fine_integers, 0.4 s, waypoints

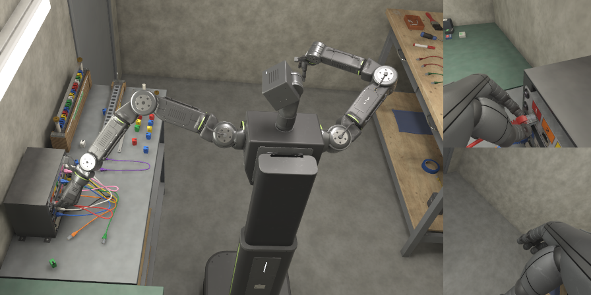R 545 -159 354, 0 0 -100, 100 0 0, 81, tips 13 -10 103, 18 89 104, 3 90 105, -11 90 102, -24 88 86. L -85 813 168, 7 62 -78, 100 -5 5, 3, tips 13 -28 104, 13 -50 106, 6 -37 56, -9 -35 50, -18 -34 45. Base. Camera -1159 343 1588, 70 -7 -71, -2 -100 8
54476,-15900,35353,-22224,-22196,38,8060,1253,-1035,10329,1775,8899,10427,330,8962,10528,-1055,8990,10218,-2367,8784,8576,-8531,81262,16753,-18844,-18286,-7064,299,1330,-2801,10449,1304,-5015,10568,569,-3703,5614,-864,-3539,4990,-1778,-3412,4509,0,0,0

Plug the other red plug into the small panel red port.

54493,-15885,35351,-22230,-22202,50,8060,1252,-1034,10329,1776,8898,10428,330,8961,10528,-1056,8989,10218,-2367,8783,8577,-8529,82167,16826,-18763,-18345,-7029,54,1225,-3402,10249,1444,-4278,10369,567,-3706,5628,-873,-3537,4988,-1733,-3414,4518,5,-12,-3
